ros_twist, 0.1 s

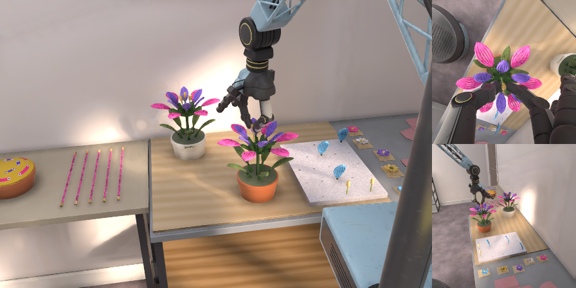R 663 283 271, 8 4 -100, 83 55 9, 7, tips 0 -17 176, 30 116 164, 0 13 178, -30 116 164. Camera -433 467 864, 86 -6 -51, -9 -100 -3

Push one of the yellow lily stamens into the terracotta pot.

twist: {linear: {x: -0.003, y: -0.001, z: -0.016}, angular: {x: 0.00, y: 0.00, z: 0.00}}
gripper: {position: 0.003}
thumb: {thumb_x: 0.000, thumb_y: 0.000, thumb_z: 0.000}
index: {index_x: 0.000, index_y: 0.000, index_z: 0.000}
middle: {middle_x: 0.000, middle_y: 0.000, middle_z: 0.000}
ring: {ring_x: 0.000, ring_y: 0.000, ring_z: 0.000}
